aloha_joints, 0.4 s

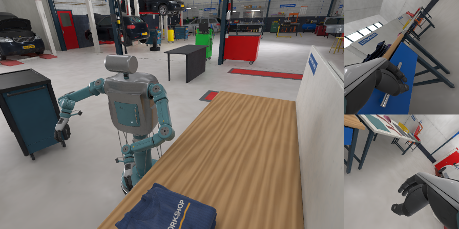R joints 59 59 -49 127 46 -85 56, 493 -257 933, 0 0 -100, 100 0 0, 36, tips 15 21 125, 21 72 125, 4 73 125. L joints 55 31 -89 92 -6 -89 104, 530 227 708, 24 28 -93, -84 -42 -34, 6, tips 15 -37 125, 21 -57 126, 4 -57 125. Torso joints 261. Base. Camera 1226 785 1623, -83 -33 -45, -35 94 -3
[0.954, 0.546, -1.562, 1.610, -0.107, -1.559, 1.815, 0.06, 0.015, -0.037, 0.125, 0.021, -0.057, 0.126, 0.004, -0.057, 0.125, 1.032, 1.032, -0.856, 2.212, 0.798, -1.476, 0.979, 0.37, 0.015, 0.021, 0.125, 0.021, 0.072, 0.125, 0.004, 0.073, 0.125, 0.261, 0.000, 0.000, 0.000]

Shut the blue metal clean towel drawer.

[0.950, 0.578, -1.553, 1.610, -0.108, -1.547, 1.823, 0.10, 0.015, -0.036, 0.125, 0.021, -0.057, 0.126, 0.002, -0.064, 0.127, 1.033, 1.029, -0.857, 2.214, 0.796, -1.481, 0.980, 0.38, 0.015, 0.021, 0.124, 0.021, 0.072, 0.125, 0.004, 0.073, 0.125, 0.261, 0.000, 0.000, 0.000]
